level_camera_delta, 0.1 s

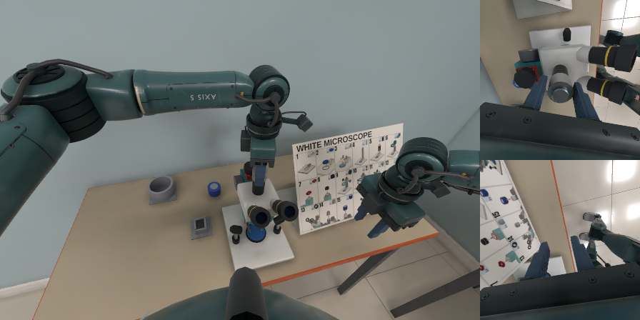R 305 429 251, -1 100 0, 24 0 -97, 37. L 47 338 334, 0 100 1, -7 1 -100, 42. Base. Camera 613, 0 66 75, 100 0 0

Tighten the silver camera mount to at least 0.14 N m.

R500500500 L500500500500441499500 B500500500
